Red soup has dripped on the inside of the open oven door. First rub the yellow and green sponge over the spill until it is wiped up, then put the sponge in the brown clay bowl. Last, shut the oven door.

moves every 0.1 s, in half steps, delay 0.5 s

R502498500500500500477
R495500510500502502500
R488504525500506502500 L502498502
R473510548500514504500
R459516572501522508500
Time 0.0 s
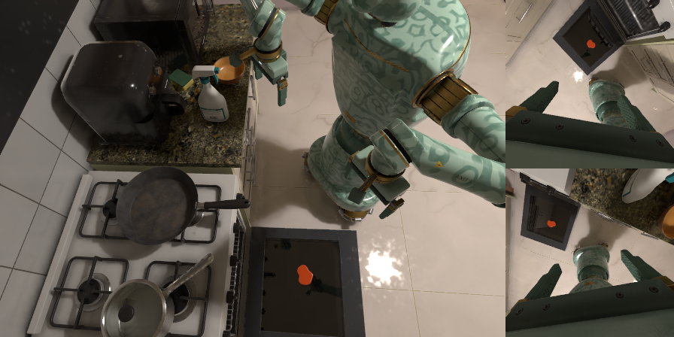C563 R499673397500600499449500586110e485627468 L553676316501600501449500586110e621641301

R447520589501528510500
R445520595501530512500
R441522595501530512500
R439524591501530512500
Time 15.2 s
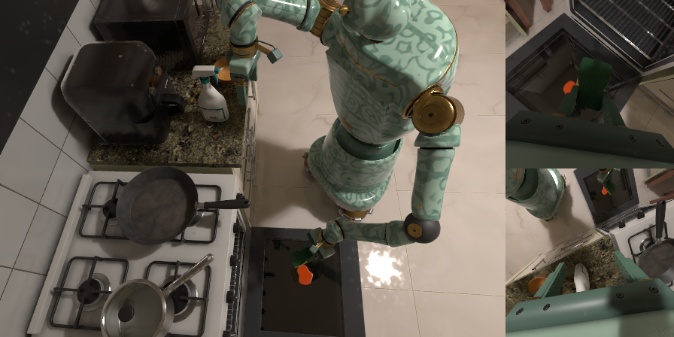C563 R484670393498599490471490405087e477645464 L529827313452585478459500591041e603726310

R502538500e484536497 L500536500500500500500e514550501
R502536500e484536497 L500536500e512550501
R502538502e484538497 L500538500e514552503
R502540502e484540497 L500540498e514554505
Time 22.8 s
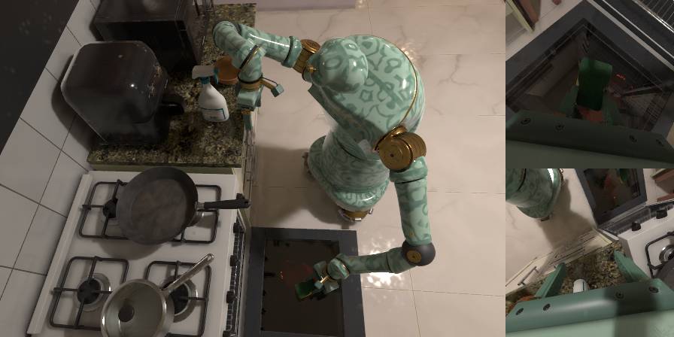C563 R485699394497599489471489405087e465674462 L534855285450584478459500591041e609753299

L458518516
L431506528
L418502535
L414502538
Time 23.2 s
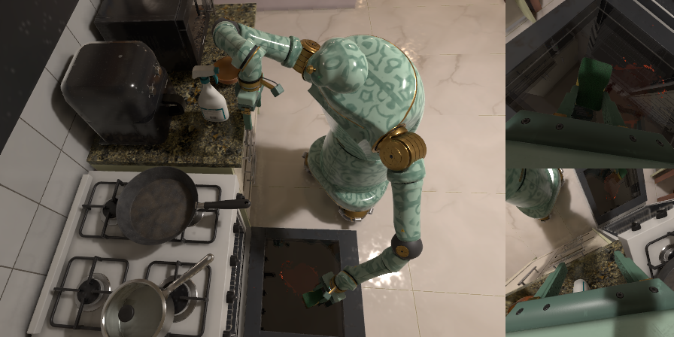C563 R485699394497599489471489405087e465674462 L543872277450584478459500591041e605763306

L419500549
L432500562
L443500575e476514522
L456500582e488516521
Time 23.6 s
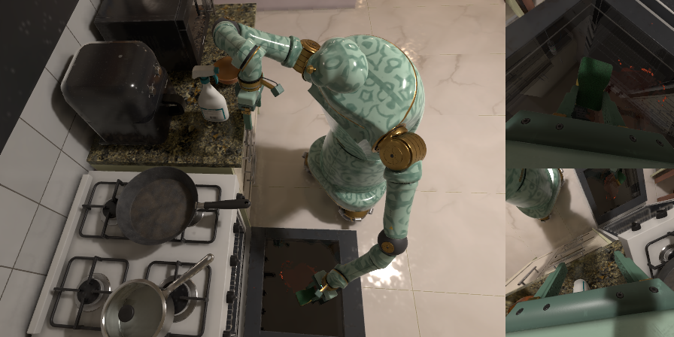C563 R485699394497599489471489405087e465674462 L532875281450584478459500591041e596768310

L472500588e502520524
L490500587e518522524
L518498582e541520518
L543498576e557516515
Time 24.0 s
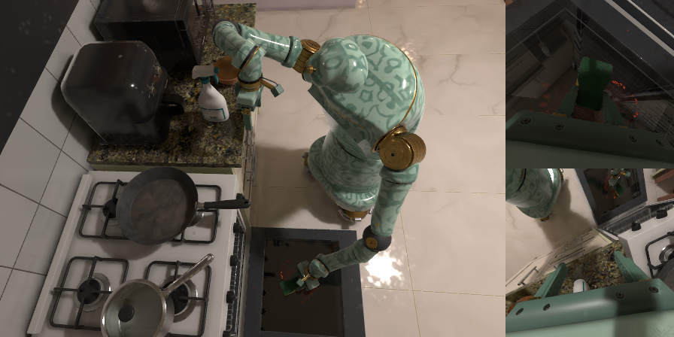C563 R485699394497599490471489405087e465674462 L516876292450584478459500591041e585770314

L546494563e555512511
L538488550e544506506
L521464528e538492485
L507434509e533476467
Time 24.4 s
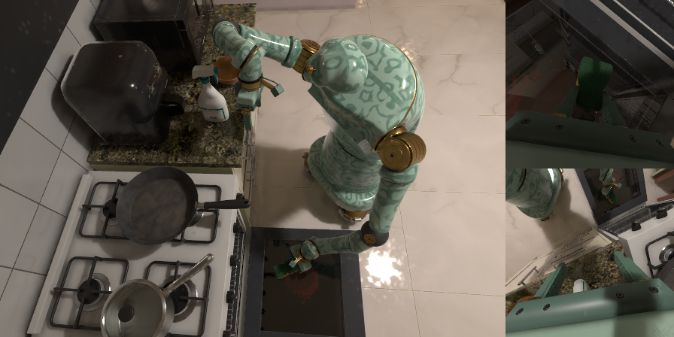C563 R485699394497599489471489405087e465674462 L512876311450584478459500591041e585774319

L502410500e532464455
L500402498e530462455
L500420500e521470466
L500448500e512480479
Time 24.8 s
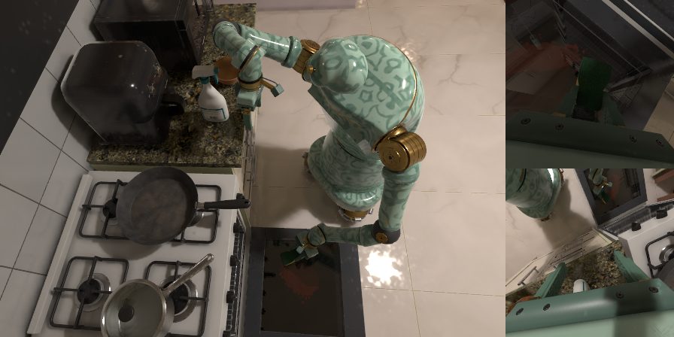C563 R485699394497599489471489405087e465674462 L520874323450584478459500591041e596777322

L498474500
L500490498
hold
hold
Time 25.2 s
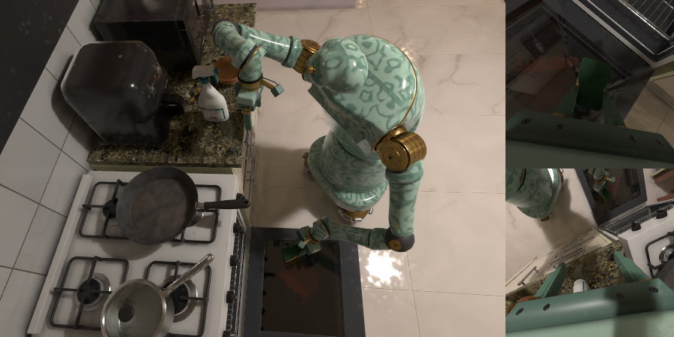C563 R485699394497599489471489405087e465674462 L521855324450584478459500591041e604770313

R502500502498502500500 L497486506500504502500
R502500502498504500500 L493466513500510504500
R504500502500508500500 L487440527501518508500
R508502503502512500500 L483420537503526510500
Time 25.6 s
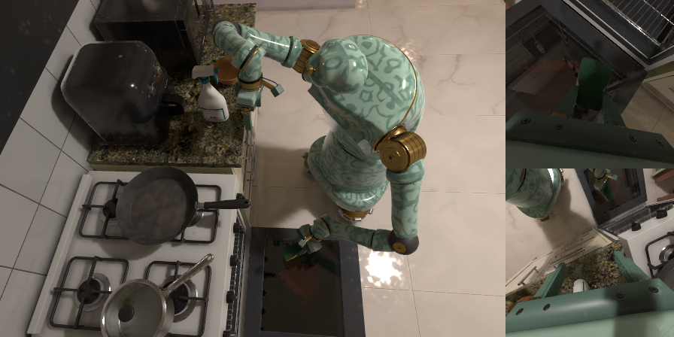C563 R485699394497599489471489405087e465674462 L521850324450584478459500591041e605768311

R510504503500514500500 L480408544503532510500e503460464
R510504505500518500500 L477404548503536512500e497456464
R510504505500520500500 L477404550503534512500e497460470
R512504505500520500500 L477404552503534512500e492464473
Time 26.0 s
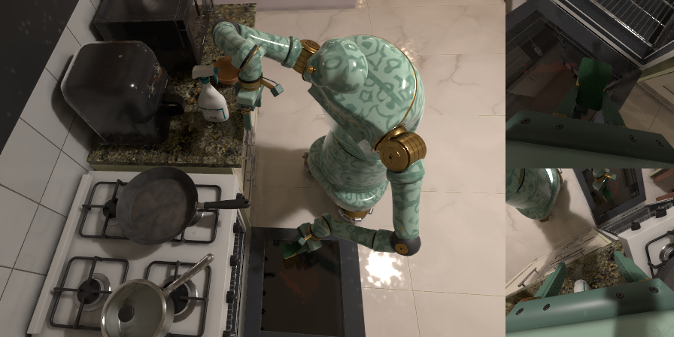C563 R485699394497599489469488406087e465674462 L520846326448583481464499593041e606766309

R510504505500522498500 L479406552503536512500e488464473
R510504505500522498500 L479408552503536512500e486464475
R510504505500520500500 L477404552505534514500e480464476
R509504507500520500500 L479404552503534512500
